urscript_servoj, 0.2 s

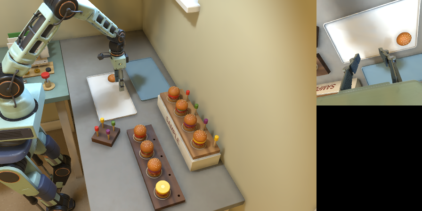R joints -15 38 21 103 -20 42 36, 452 258 97, 0 -1 -100, -20 98 -1, 70. Torso joints 427. Base. Camera 426 -918 1044, 15 71 -69, 99 -16 4
servoj([-0.2656, 0.6685, 0.3744, 1.8005, -0.3545, 0.7386, 0.6254])
rq_move(125)
set_torso([0.427])
set_base([0.000, 0.000, 0.0000])

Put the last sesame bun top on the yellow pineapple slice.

servoj([-0.3776, 0.7151, 0.3656, 1.7266, -0.3530, 0.7602, 0.7120])
